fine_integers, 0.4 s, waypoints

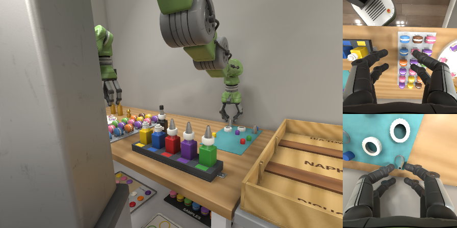R 617 -461 907, 17 -6 -98, 35 94 0, 20, tips 19 -19 146, 18 18 146, -18 17 146, -18 -18 146. L 435 99 1045, 0 0 -100, 58 81 0, 52, tips 19 34 146, 18 -34 146, -18 -34 146, -18 34 146. Base. Camera -285 -227 1170, 96 8 -25, 7 -100 -4
61666,-46062,90684,5311,29156,-428,2036,1853,-1858,14589,1842,1778,14622,-1842,1720,14636,-1842,-1773,14634,43455,9864,104460,-9591,-29863,-34,5231,1856,3436,14630,1842,-3394,14648,-1842,-3440,14645,-1842,3431,14647,0,0,0

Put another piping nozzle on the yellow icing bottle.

61663,-46032,90000,5315,29140,-435,1046,1853,-1386,14587,1842,1164,14622,-1842,1106,14637,-1842,-1159,14635,43433,9888,104466,-9591,-29864,-17,5338,1856,3510,14631,1842,-3426,14652,-1842,-3474,14650,-1842,3537,14649,4,2,-1
